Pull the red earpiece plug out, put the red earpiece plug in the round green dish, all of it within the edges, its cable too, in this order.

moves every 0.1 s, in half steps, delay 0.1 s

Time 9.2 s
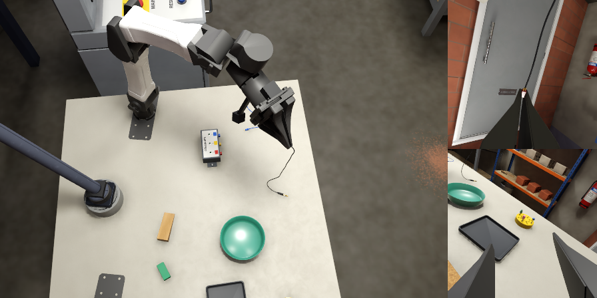C564 R477755249582519553554446436075 L533695346557527422581499559004

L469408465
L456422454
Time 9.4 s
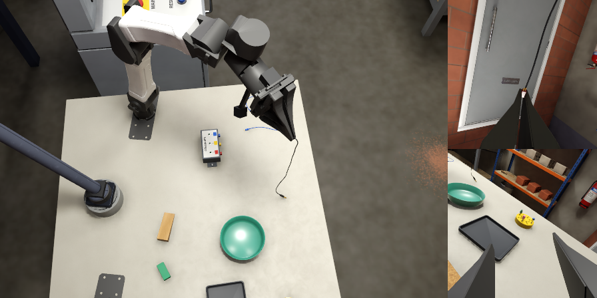C564 R477755249582519553554446436075 L532684344557523421581499559004

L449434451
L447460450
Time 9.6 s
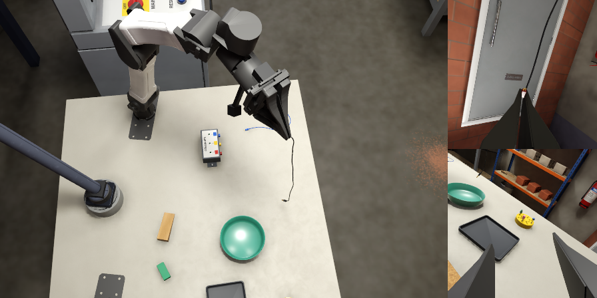C564 R477755249582519553554446436075 L527677339557523421581499559004

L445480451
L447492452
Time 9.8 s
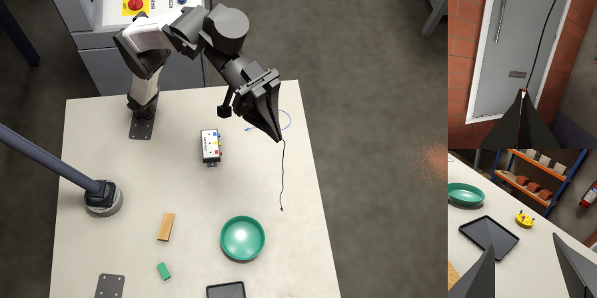C564 R477755249582519553554446436075 L522674335557524421581500559004

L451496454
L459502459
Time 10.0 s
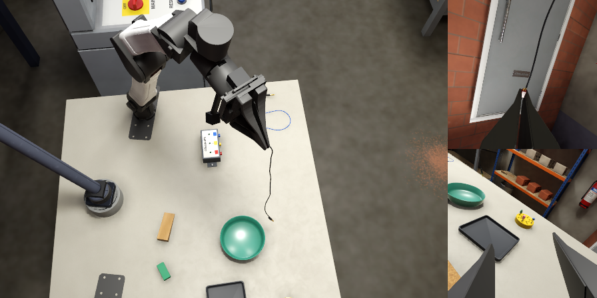C564 R477755249582519553554446436075 L517673330557523421581500558004

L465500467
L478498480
